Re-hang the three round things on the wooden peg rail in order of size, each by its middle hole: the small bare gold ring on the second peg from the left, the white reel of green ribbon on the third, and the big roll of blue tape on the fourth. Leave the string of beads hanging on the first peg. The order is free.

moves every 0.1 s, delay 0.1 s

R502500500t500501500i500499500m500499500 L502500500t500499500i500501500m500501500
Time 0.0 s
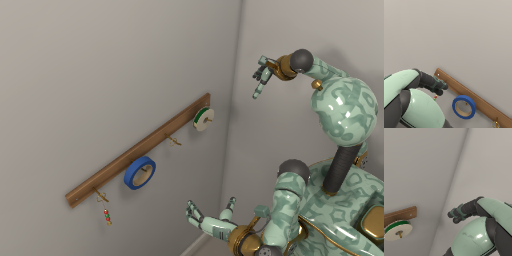C549 R544693460452588495515514598081t513490603i518589604m503590605e604688443 L510701368497537593599490508081t513510603i518411604m503411605e556686377

R501502500500499499500t500509501i500491501m500491500 L499502500502500500500t500491501i500509501m500509500
R500505499500497497500t500511501i500487501m500488500 L494507501505500499500t500488501i500513501m500512500
R497510498500493493500t500514501i500487501m500488500 L486513502509500497500t500486500i500513500m500512500
R494515497500489489500t500512500i500488500m500488500 L478520503513500496500t500488500i500512500m500512500
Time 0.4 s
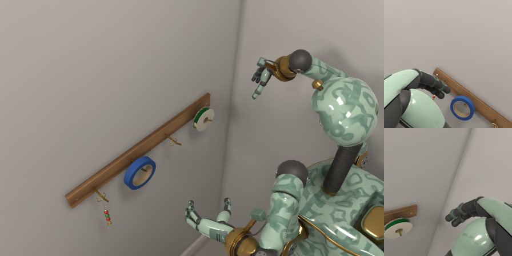C549 R543696460458590493510513599064t513501605i518576606m503578605e603688443 L506704369498530595599487506063t513498604i518424605m503422605e553685375

R493518497501488488500t500512500i500489500m500488500 L475523504515499494500t500487500i500512500m500512500
R492519497501487487500t500512500i500490500m500488500 L475523504515498492500t500493500i500505500m500512500
R493518497502487487500t500512500i500488500m500488500 L478522505515498490500t500494500i500505500m500505500e474504493
R494517497503487487500t500510500i500494500m500490500 L482520506515498489500t500496500i500504500m500504500e474505494
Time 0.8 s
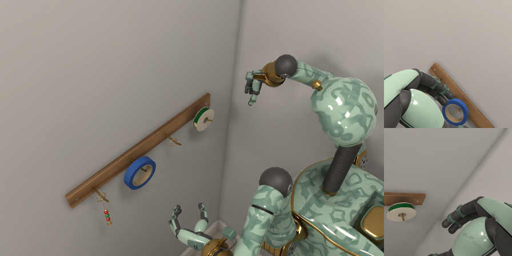C549 R539704458479597488493510599035t513515605i518562606m503563605e597690444 L494714371498506600597474503040t513487604i518434605m504435605e543686371

R494518498504486488500t500503500i500494500m500495500 L484519507514498489500t500501500i500501500m500501500e478506495
R494518498504486488500t500503500m500497500 L485518507513497488500t500495499i500504499m500503499e480507496
R495517498505486488500t500503499i500495499m500498499 L487517507512497487500t500498500i500501500m500501500
R494517498506486489500t501510498i500493498m500496499 L487516507512498486500t500494499i500505499m500502499
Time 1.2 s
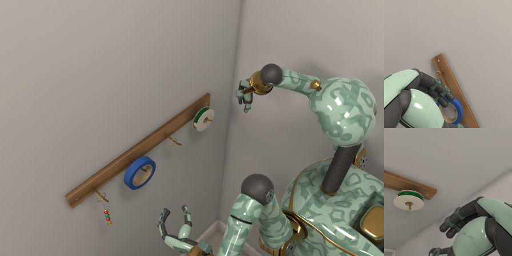C549 R536712457500600493474507596023t513521605i518556606m503557605e592693444 L486721374494486599590456499033t513484604i518438605m504437605e534689369

R493517498506486489500t500501500i500501500m500499500 L488515507512498486500t500500501i500499500m500500501
R493516498507487489500 L490515508511498486500i500499500
R494516498508487490500 L491514508511498485500
R495516498508486491500i500501500m500501500 L491513508510498485500t500501500e488507503
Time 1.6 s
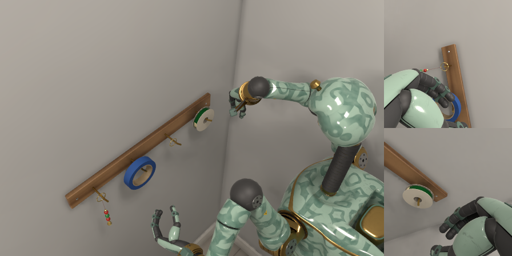C549 R532719457517598506455503589021t513523604i518557605m503556605e588695443 L480727377487470594578438491033t513484605i518438605m504437606e529691367

R495515499508486491500 L492512508510498484500m500500499e488507504
R495515499508486492500 L494511508510498484500
R495515499509486492500 L494511508509498485500
R496514499509486492500 L494511508509498484500
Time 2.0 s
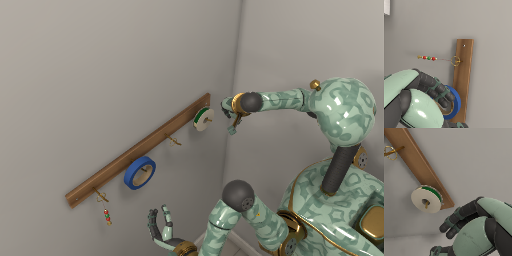C549 R529726457527593523437499577022t513522605i518557605m503557605e586697443 L475733381475460588562423483034t513484605i518438605m504437605e525693368

R496514499510486493500 L495511508509499484500
R495514499510485494500 L495510508508499484500
R496513499510485494500 L495509508508499484500
R496513500510486494500 L496509508508499484500e494504505
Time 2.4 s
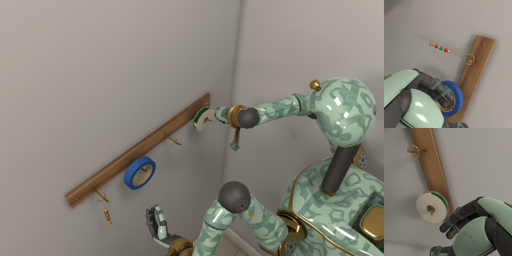C549 R526731457529585544421496561022t513522605i518557605m503557605e586697443 L472737384463456582542413472034t513484605i518438605m504437605e523694368

R496513500510486494500 L497509508508499483500e494504505
R497512500511486495500 L497508508508499483500e495504504
R497512500511485496500 L497508508508499483500
R497512500511485496500 L498508508507499483500
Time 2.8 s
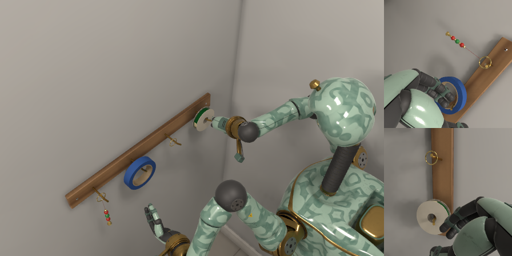C549 R524737458524574564409494541022t513522605i518557605m503557605e586697443 L469741387451457576518410461034t513484605i518438605m504437605e522696370

R497511501511486496500 L498507508507499484500
R497511501511486496500 L498507508507500484500
R497511501511485496500 L498507508508500483500
R498511501511485497500 L498507508507500483500
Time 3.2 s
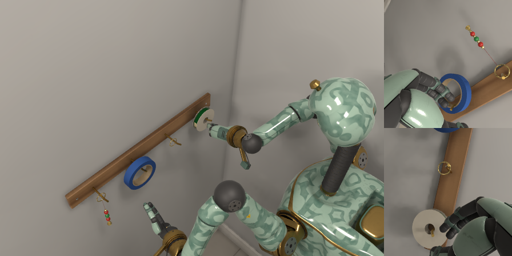C549 R521741459512560579402495518022t513522605i518557605m503557605e587697444 L467745391440463570496413450034t513484605i518438605m504437605e521696370

R498511502511485497500 L499506509507500483500
R498510502511485497500 L499506509507500483500e495504503
R498510502511486498500 L499506508507500483500e494505503
R498510503511486498500 L499505508507500483500e494505501
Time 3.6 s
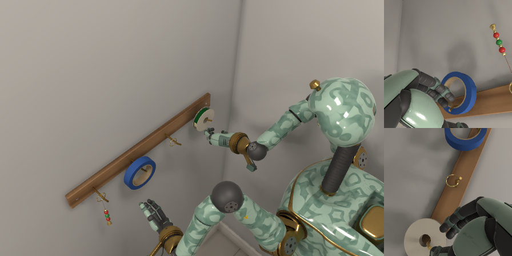C549 R518745460495544590400498495022t513522605i518557605m503557605e587696444 L465748395431472567474423441034t513484605i518438605m504437605e519697370

R498510502511485498500 L499505507507500483500e494505500
R498510502511485498500 L499505508507501483500
R498510503511485499500 L500505508507501483500
R499509504511485499500 L500505508507500483500
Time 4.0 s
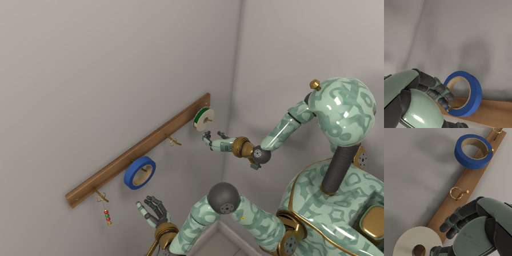C549 R516749461474529592404503472022t513522605i518557605m503557605e587697446 L463751398426484565455440434034t513484605i518438605m504437605e518699370

R499509504511485499500 L499505508506500483500
R498509504511485499500 L500505508506501482500
R498508504511485499500 L500505508507501482500
R498508504511484499500 L500504507507501483500e491509501
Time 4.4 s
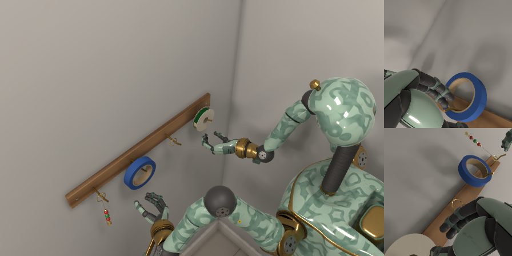C549 R514753463453514587413511452022t513522605i518557605m503557605e586699450 L462754402424498565441462429034t513484605i518438605m504437605e515701368

R498507504511485500500 L500504507506501484500
R499507505511485500500 L500504507506501484500
R499506504509487500500 L500503506506501486500
R500504502506492500500 L501502504504500490500
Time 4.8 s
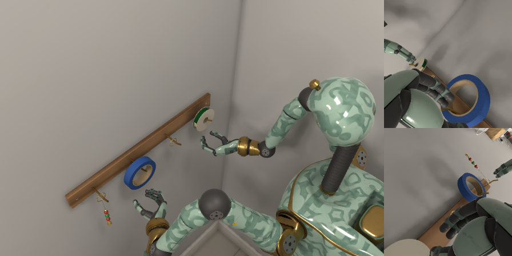C549 R511756465435501576426521436022t513522605i518557605m503557605e586702456 L461756405426510566433484428034t513484605i518438605m504437605e512704368

R501502501503496500500 L502501502502500495500
hold
hold
hold
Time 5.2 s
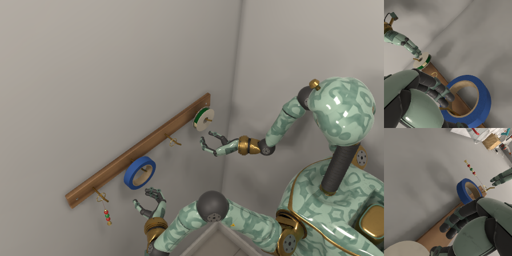C549 R511756465432499574428523434022t513522605i518557605m503557605e586703457 L461757405426512567432488427034t513484605i518438605m504437605e512705368

hold
R503500500 L503499500
L504499500
R503499500
hold
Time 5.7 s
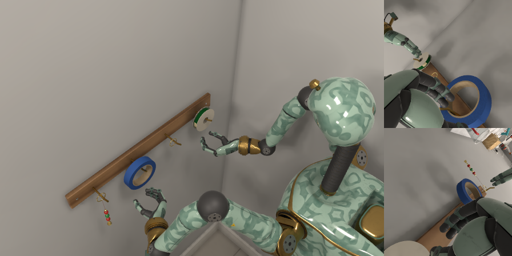C549 R511756465433499574428522434022t513522605i518557605m503557605e586703457 L462757406426512567432488427034t513484605i518438605m504437605e512704368

hold
Rt501498500i500499500m500499500
Rt501485500i500495500m500495500
Rt502482500
Rt501484500i500495500m500495500
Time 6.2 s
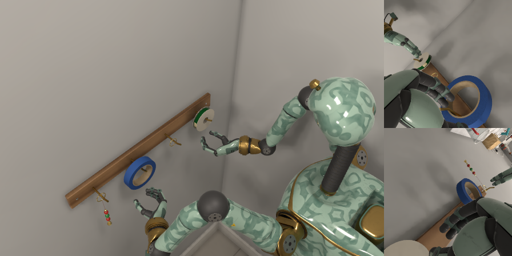C549 R511756465433499574428522434027t513514605i518554605m503554605e586703457 L462757405426512567432488427034t513484605i518438605m504437605e512704368

Rt501490500
Rt500493500
Rt500494500
hold
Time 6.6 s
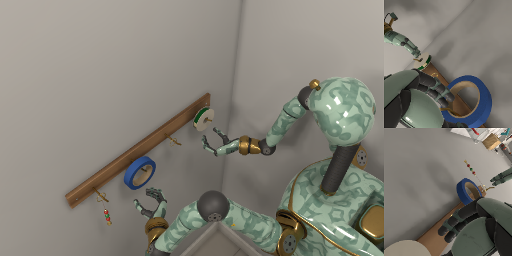C549 R511756465433499574428522434037t514500605i518550605m503550605e586703457 L462757405426512567432488427034t513484605i518438605m504437605e512704368

hold
hold
R498500504 L501500501501500498500
R493500509 L501501503502500494500
R487499515 L500503505504501490500
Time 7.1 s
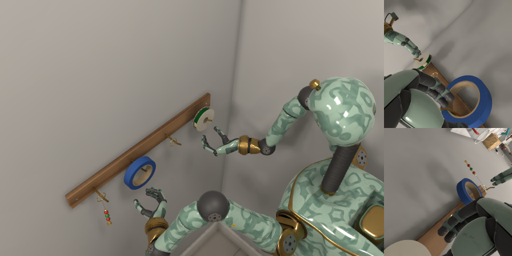C549 R510756466432499574428522434040t514497605i518550605m504550605e586704458 L462757406427513567432491427034t513484605i518438605m504437605e512705368

R483499518500499500500 L499504507505502486500
R486500516 L498504508506501484500
R491500512 L497504510506501484500e490514503
R494499508 L496504511505501486500e490515505
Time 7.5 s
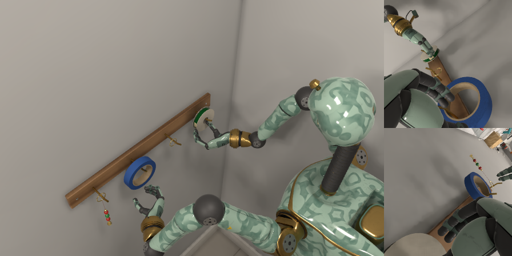C549 R503756473432499573429523434040t514497605i518550605m504550605e585707461 L460759409432523569431512429034t513484605i518438605m504437605e508709367

R496499506 L493504513505501489500e490517505
L486504517503501493500e489521508
L481504521e489523511
L484504519e491521511
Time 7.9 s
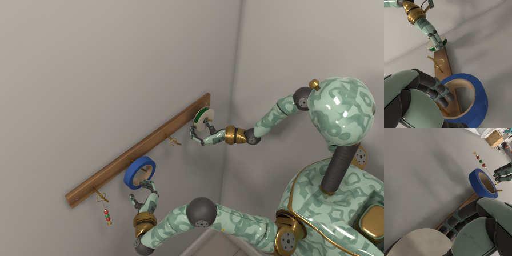C549 R501756475432499573429523434040t514497605i518550605m504550605e584708461 L454761416437529572432526431034t513484605i518438605m504437605e504717370

L490503513
L496501506
hold
hold
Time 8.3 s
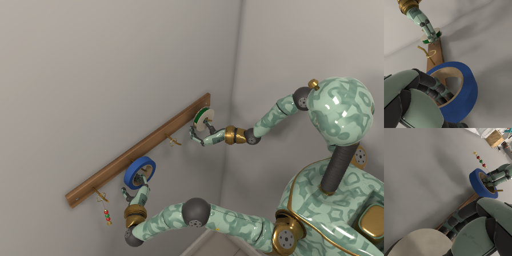C549 R501756476432499573429523434040t514497605i518550605m504550605e584707461 L449763421437529572432526431034t513484605i518438605m504437605e503720372

hold
hold
hold
Rt499510500i500491497m500491496
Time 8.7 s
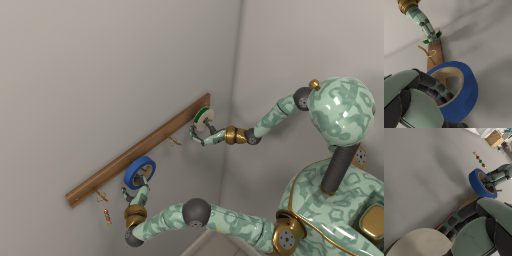C549 R501756475432499573429523434040t514497605i518550605m504550605e584708461 L449763421437529572432525431034t513484605i518438605m504437605e503720372

hold
R502500500t500510500i500491496m501491495
Rt500512499i499491496m501492495
Rt500516499i499491496m501492495
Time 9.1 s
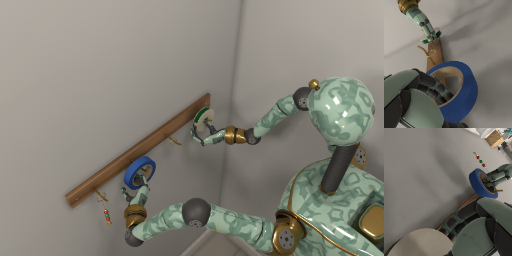C549 R501756475432499573429523434029t513502605i518544603m504544602e584708461 L449763421437529572432525431034t513484605i518438605m504437605e503720372

Rm500492494
Ri499493497m499492495
hold
hold
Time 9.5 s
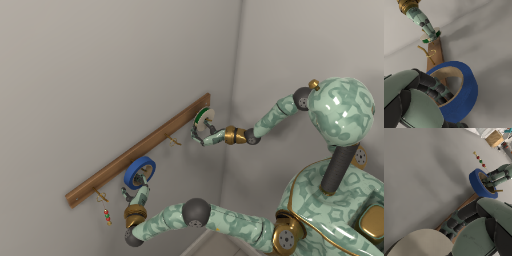C549 R501756475432499573429523434028t513502604i518543603m504543601e584708461 L449763421437529572432525431034t513484605i518438605m504437605e503720372

hold
R502497498 Lt500494500i500504501m500504501
R503495495
R506494491500499500500e501497499 Li500505500m500505500
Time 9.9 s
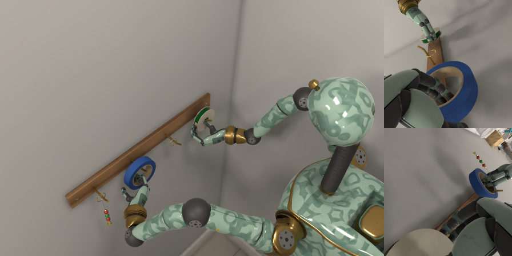C549 R501755475432499573429523434027t514503604i517543603m502542601e585707460 L449763421437529572432525431030t513481605i518439606m504439605e503720372

R509494489499499499500e503495499 Lt500495500i500507500m500506500
R512494488498500498500e504493496 Lt500495500i500507500m500506500
R514495488498500498500 Li500506500m500506500
R516495487498500499500 Lt500495500i500507500m500506500
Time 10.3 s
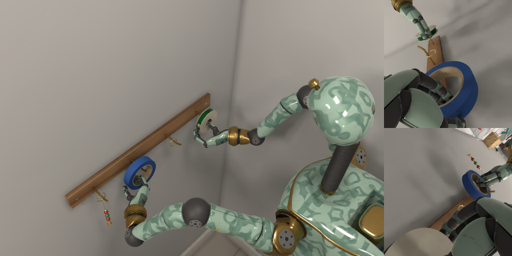C549 R504753470431502573429523433027t514503604i517543603m502542601e588702459 L449763421437529572432525431016t513475605i518447606m504446606e503720372

R518496486 Lt500495500i500507500m500506500
R517502487499500501500 Lt500495499i500504499m500502499
R515512488497499503500 L502500500t501487495i499507496m500503497
R514528490493498507500 Lt502480492i499511494m500505496
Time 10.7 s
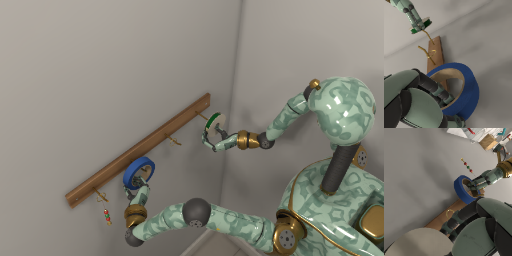C549 R511753464431503573429521432027t514503604i517543603m502542601e589701457 L450762421437529572432525431013t513475605i518450606m504449606e503720372

R513541493491497510500 L502499500i499512495m500506497
R514548494489497512500e475555525 L504494500t502481493i500514495m500507497
R515551492488497513500e478564522 L507489497
R516551492488497513500 L514488490i499513495
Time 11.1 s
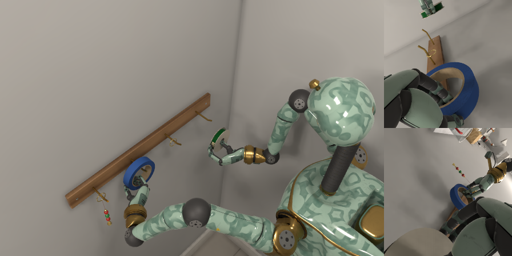C549 R516772461428503569431499428027t514503604i517543603m502542601e579723467 L450761421437529572433525431011t512473604i518450605m503448605e504718372

R516548491488496512500 L521490482
R513536492491497509500 L526493476
R509523494495498505500 L529496475e508487491
R505511497497499502500 L526498486501500499500
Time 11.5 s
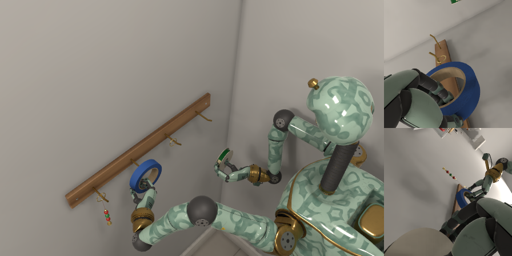C549 R521790458424501565436478426027t514503604i517543603m502542601e576744469 L458758413437529572433525431011t512473604i518450605m503448605e508709367

L523500501
R501501502 L526501517501500499500
L532501530502500498500
L536501535502501498500e508492518
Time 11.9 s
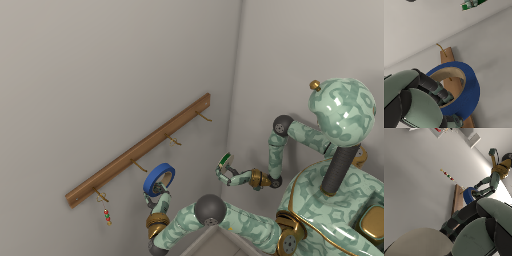C549 R522792457424501565437476426027t514503604i517543603m502542601e576745469 L469758415437528572434528430011t512473604i518450605m503448605e512704369

L538500536502501498500e508494521
L538500536502501498500t504481493e508496520
L538501535503500497500e507498520
L538501535503500497500e507500521
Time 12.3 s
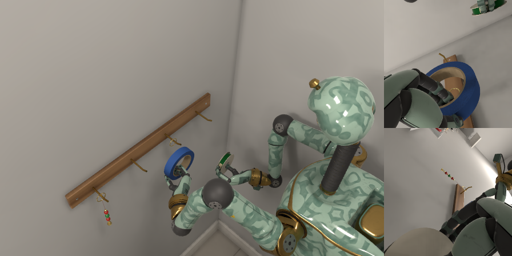C549 R522792457424502565437476426027t514503604i517543603m502542601e576745469 L485758432438528573434532432011t512473604i518450605m503448605e517701378

L538501536503501498500e508502523
L537501536503501498500e509503525
L537500536502501497500e510504526
L537500536503501498500e511505526
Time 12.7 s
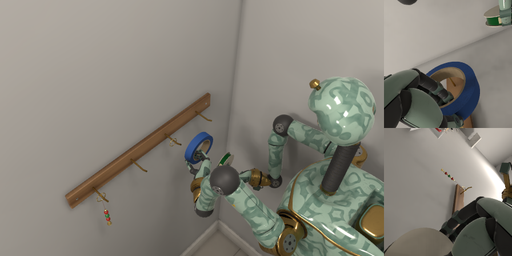C549 R522792457424502565437476427027t514503604i517543603m502542601e576745469 L501759448439528574436537433011t512473604i518450605m503448605e521702388

L535501533503500498500e511508525
L526500525502500498500e509506519
L517499515e506505512
L508499507e502504506
